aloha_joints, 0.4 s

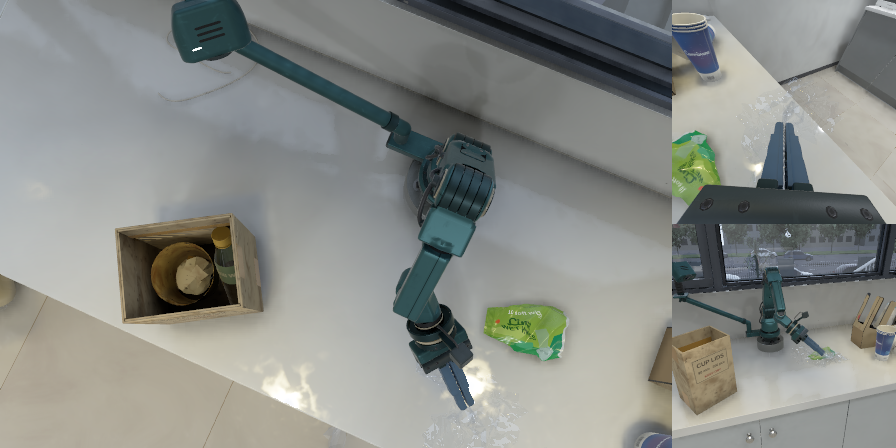R joints 0 21 119 91 40 51, 332 151 118, 51 64 -57, 79 -61 2, 2. Camera 307 -69 1187, -14 -7 -99, -40 92 -1
[-0.003, 0.359, 2.076, 1.597, 0.695, 0.891, 0.02]

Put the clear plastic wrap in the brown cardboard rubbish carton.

[0.212, 0.049, 2.040, 1.210, 0.702, 1.390, 0.06]
